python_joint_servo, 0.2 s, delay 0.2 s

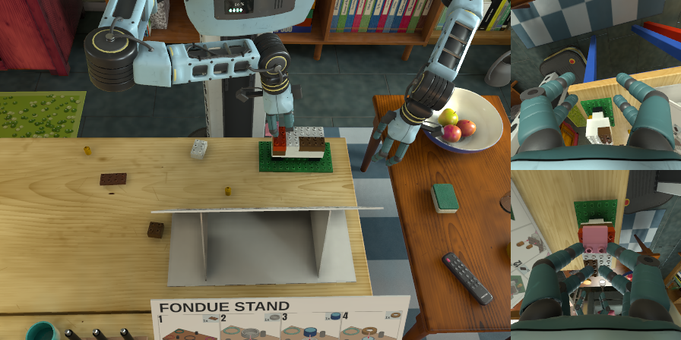R joints 93 25 -98 120 85 -72 -70, 348 22 138, 5 19 -98, -97 25 0, 27, tips 19 -22 130, 19 21 131, -19 11 128, -19 -11 128. L joints 84 67 -98 107 -85 75 13, 427 265 80, -9 -19 -98, 91 -42 0, 55, tips 18 35 131, 19 -36 131, -19 -36 131, -19 35 131. Torso joints 655. Base. Camera 1024 -238 1001, -54 16 -83, 23 97 4
right.servo_j([1.622, 0.433, -1.707, 2.087, 1.483, -1.257, -1.217])
right.gripper.move(0.027)
right.move_thumb(0.019, -0.022, 0.130)
right.move_index(0.019, 0.021, 0.131)
right.move_middle(-0.019, 0.011, 0.128)
right.move_ring(-0.019, -0.011, 0.128)
left.servo_j([1.462, 1.171, -1.706, 1.871, -1.478, 1.305, 0.230])
left.gripper.move(0.055)
left.move_thumb(0.018, 0.035, 0.131)
left.move_index(0.019, -0.036, 0.131)
left.move_middle(-0.019, -0.036, 0.131)
left.move_ring(-0.019, 0.035, 0.131)
torso.move(0.655)
base.move(0.000, 0.000, 0.000)

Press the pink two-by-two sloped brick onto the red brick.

right.servo_j([1.624, 0.412, -1.741, 2.075, 1.469, -1.218, -1.237])
right.gripper.move(0.012)
right.move_thumb(0.019, -0.016, 0.129)
right.move_index(0.019, 0.011, 0.128)
right.move_middle(-0.019, 0.012, 0.128)
right.move_ring(-0.019, -0.012, 0.128)
left.servo_j([1.464, 1.172, -1.705, 1.872, -1.476, 1.307, 0.230])
left.gripper.move(0.056)
left.move_thumb(0.018, 0.036, 0.131)
left.move_ring(-0.019, 0.036, 0.131)
torso.move(0.653)
